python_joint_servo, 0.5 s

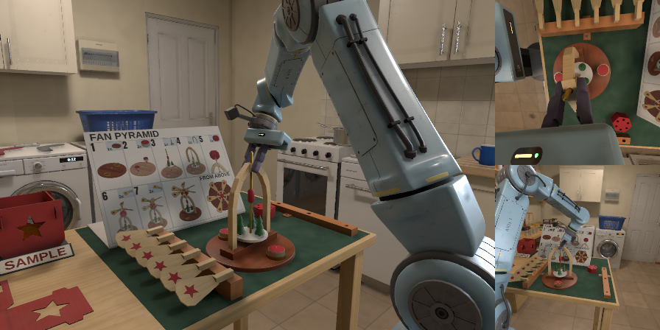R joints -6 27 -37 97 7 103 7, 509 -76 1064, -7 50 -86, 99 15 0, 17. Torso joints 486. Camera -37 407 1208, 74 -65 -19, -66 -75 1
arm.servo_j([-0.100, 0.466, -0.640, 1.687, 0.118, 1.795, 0.125])
arm.gripper.move(0.017)
torso.move(0.486)

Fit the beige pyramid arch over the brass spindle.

arm.servo_j([-0.099, 0.467, -0.640, 1.688, 0.119, 1.793, 0.125])
arm.gripper.move(0.032)
